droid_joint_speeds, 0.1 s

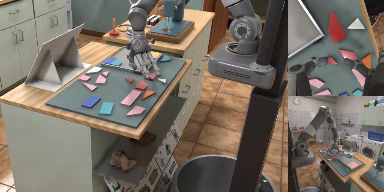R joints 1 32 22 115 -26 45 -135, 504 153 70, -7 3 -100, -89 45 7, 43, tips 0 -34 158, 30 125 157, 0 32 160, -30 125 157. Torso joints 780. Base. Camera -215 1496 756, 40 -78 -48, -88 -48 5

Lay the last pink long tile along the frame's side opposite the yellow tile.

[-0.34, 0.06, 0.15, -0.06, -0.13, 0.09, -0.15, 0.72, 0.000, 0.000, 0.000, 0.000, 0.000, 0.000, 0.000, 0.000, 0.000, 0.000, 0.000, 0.000, -0.003, 0.000, 0.000, 0.00]
